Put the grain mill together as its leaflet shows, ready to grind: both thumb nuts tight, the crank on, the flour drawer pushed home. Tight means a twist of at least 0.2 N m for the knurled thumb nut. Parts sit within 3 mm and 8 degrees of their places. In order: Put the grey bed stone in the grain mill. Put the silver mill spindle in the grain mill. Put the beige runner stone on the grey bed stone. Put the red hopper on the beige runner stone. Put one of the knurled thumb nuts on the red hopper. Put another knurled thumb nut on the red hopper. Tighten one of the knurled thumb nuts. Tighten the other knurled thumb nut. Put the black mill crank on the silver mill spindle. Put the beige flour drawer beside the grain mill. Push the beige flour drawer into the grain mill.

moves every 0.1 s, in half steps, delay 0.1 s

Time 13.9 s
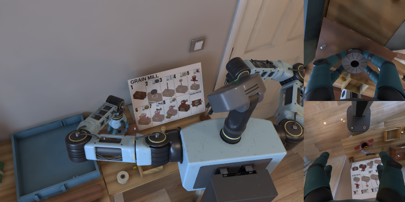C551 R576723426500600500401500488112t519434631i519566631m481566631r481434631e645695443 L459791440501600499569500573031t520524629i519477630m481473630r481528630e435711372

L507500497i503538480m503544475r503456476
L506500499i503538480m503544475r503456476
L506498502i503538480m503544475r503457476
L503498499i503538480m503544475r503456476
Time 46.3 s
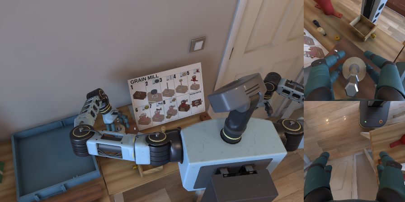C551 R629766451500600500401500488112t519434631i519566631m481566631r481434631e686707400 L463784438549583473451501413043t519530631i519471631m481468631r481532631e437714379

Lm500536486r500464486
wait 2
Lm500537486r500463486
Lt500507500i500493500m500531489r500469489
Lt500513500i500487500m500525492r500476492
Lm500523493r500477493
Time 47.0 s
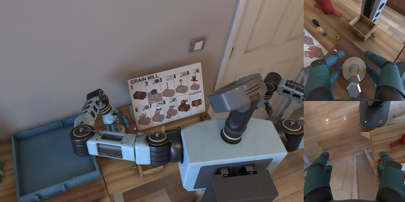C551 R629766451500600500401500488112t519434631i519566631m481566631r481434631e686707400 L463785438549583473451501413049t519533631i519468631m481468631r481532631e437715380

Lm500521494r500479494
Lm500519494r500481494
Lm500517495r500483495
Lm500515496r500485496
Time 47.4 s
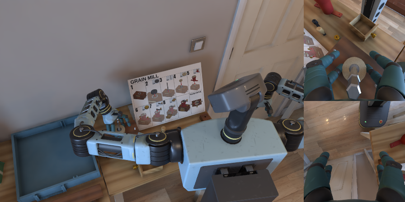C551 R629766451500600500401500488112t519434631i519566631m481566631r481434631e686707400 L463785438549583473451501413068t519542631i519458631m481468631r481532631e437715380

Lm500514497r500487497
Lm500512497r500488497
Lm500510498r500490498
Lm500508499r500492499
Lm500506499r500494499
Lm500504500r500496500
Lm500503500r500498500
Lm500501500r500499500
Lm500499500r500501500
Lm500498500r500502500
Lm500496500r500504500
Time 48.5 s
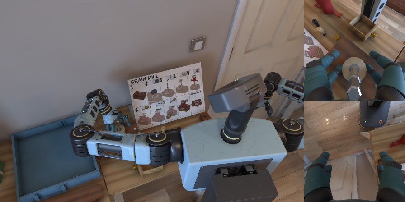C551 R629766451500600500401500488112t519434631i519566631m481566631r481434631e686707400 L463785438549583473451501413068t519542631i519458631m481466631r481534631e437715380

Lm500495500r500506500
Lm500493500r500507500
hold
hold
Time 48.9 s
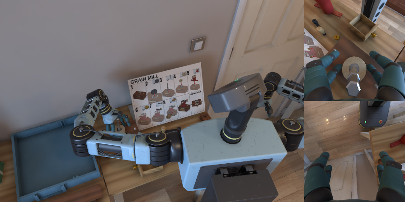C551 R629766451500600500401500488112t519434631i519566631m481566631r481434631e686707400 L463785438549583473451501413068t519542631i519458631m481460631r481540631e437715379

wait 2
L493486503t500502500i500498500m500497500r500503500
L486472507
L474452514i500498500
L466438516
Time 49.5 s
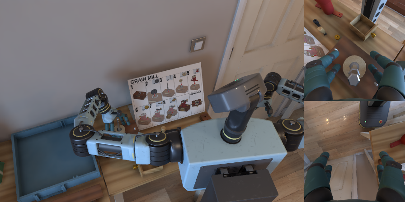C551 R629766451500600500401500488112t519434631i519566631m481566631r481434631e686707400 L462783438549583474451501413071t519544631i519457631m481457631r481543631e437714380

L459422519
L461414520
L474412514
L488418507497500501500
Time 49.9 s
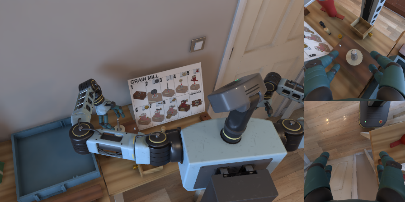C551 R629766451500600500401500488112t519434631i519566631m481566631r481434631e686707400 L455770442549583474451501413072t519544631i519456631m481456631r481544631e437712381

L498432499
L502448497
L502470497
L501486498500500500500
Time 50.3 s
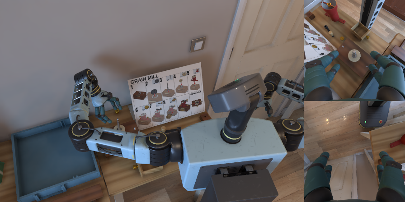C551 R629766451500600500401500488112t519434631i519566631m481566631r481434631e686707400 L453757443549583473452500412072t519544631i519456631m481456631r481544631e437710382

hold
hold
hold
B500501500
B500508500
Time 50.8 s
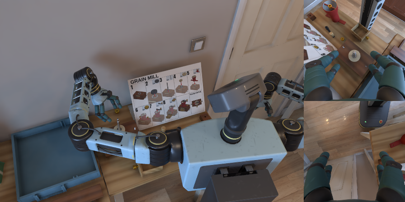C551 R629766451500600500401500488112t519434631i519566631m481566631r481434631e686707400 L453756443549583473452500412072t519544631i519456631m481456631r481544631e437710382

B501522500
B501536500
B502545500
B502549500
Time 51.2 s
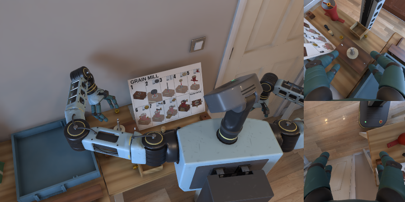C551 R622766450499600500401499488112t519434631i519566631m481566631r481434631e678707400 L447755443548583473451500413072t519544631i519456631m481456631r481544631e428710381

B502547500
B501539500
B501526500
B500512500
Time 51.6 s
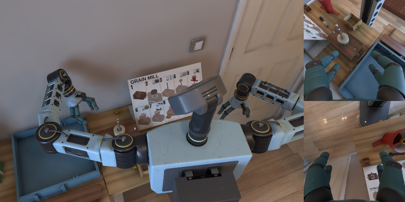C551 R599765448501600500401501488112t519434631i519566631m481566631r481434631e658707398 L423756441550583473452501412072t519544631i519456631m481456631r481544631e409710379

hold
hold
hold
hold
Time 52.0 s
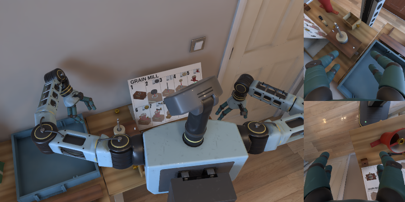C551 R599766448500600500401500488112t519434631i519566631m481566631r481434631e655707397 L423755441549583473452500413072t519544631i519456631m481456631r481544631e406710379

hold
hold
hold
hold
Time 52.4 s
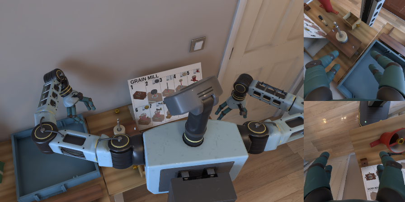C551 R597766448500600500401500488112t519434631i519566631m481566631r481434631e655707398 L422756440549583473452500412072t519544631i519456631m481456631r481544631e406710379

L519500503502514501500t500505500i500494500m500495500r500505500
L537504510502528504500t500517500i500483500m500483500r500517500
L560510518506546506500t500521500i500479500m500479500r500521500
L578512523507560507500r500517500
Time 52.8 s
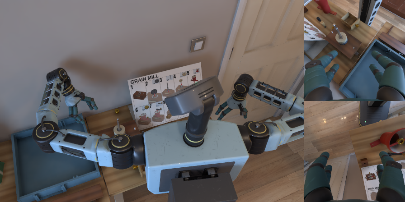C551 R598766448500600500401500488112t519434631i519566631m481566631r481434631e655707397 L425756441546583470445500416083t519550631i519451631m481451631r481549631e406710381

L593514525509570508500
L601514525509576508500
L603514522512578508500
L602516519514578504500e538496570
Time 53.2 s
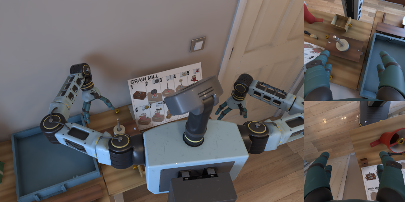C551 R598766448500600500401500488112t519434631i519566631m481566631r481434631e655707398 L439759445527587459416500445112t519566631i519434631m481434631r481566631e411712392

L602516516513578502500e541478570
L601516513513576502500e544480567
L601516511513576502500e548480565
L601516506513576499500e550484559
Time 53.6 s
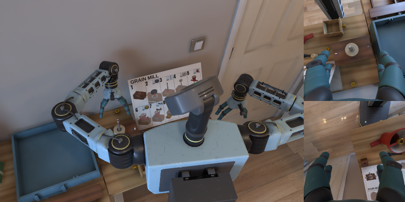C551 R598766448500600500401500488112t519434631i519566631m481566631r481434631e655707397 L457762449504591458400500491112t519566631i519434631m481434631r481566631e418710405

L600516503514578497500e552488556
L600516501512578496500e556496553
L601518499512578493500
L600516496511576490500
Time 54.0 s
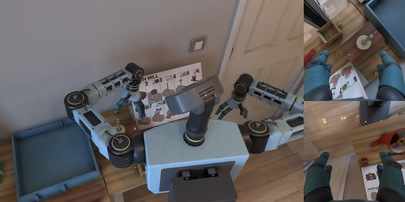C551 R598766448500600500401500488112t519434631i519566631m481566631r481434631e655707397 L475766450486594468408500539112t519566631i519434631m481434631r481566631e427708415

L600516494511576490500
L598516490509576489500
L597518487508578488500
L596518484506578487500
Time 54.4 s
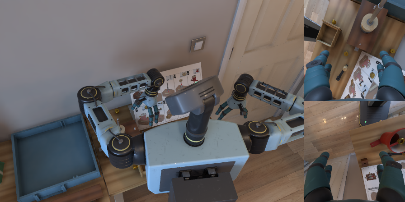C551 R598766448500600500401500488112t519434631i519566631m481566631r481434631e655707397 L493769450478596482437500578112t519566631i519434631m481434631r481566631e438709423

L596518481506578487500
L597518480504576486500
L596516477503576485500
L595516476501578484500
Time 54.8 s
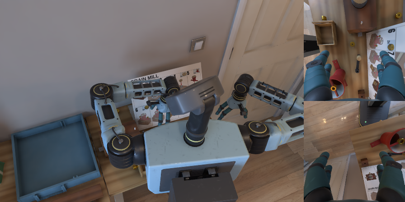C551 R598766448500600500401500488112t519434631i519566631m481566631r481434631e655707397 L511772447480598496481501598112t519566631i519434631m481434631r481566631e449711428

L592516472498578484500
L592518469498578484500
L592518469495576485500
L590516468494576487500
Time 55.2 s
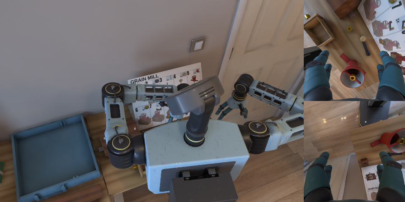C551 R598766448500600500401500488112t519434631i519566631m481566631r481434631e655707398 L529775443488599503530501595112t519566631i519434631m481434631r481566631e460713431

L587516466493574488500
L582514465493570488500
L567512470495558490500
L552508479495546492500
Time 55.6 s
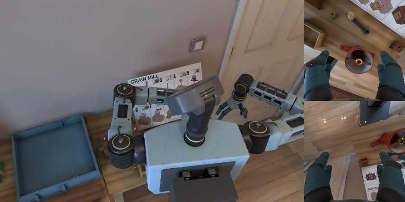C551 R598766448500600500401500488112t519434631i519566631m481566631r481434631e655707398 L545779437496600502570502571112t519566631i519434631m481434631r481566631e472715431

L528504487496526495500
L512502493498512496500
hold
hold
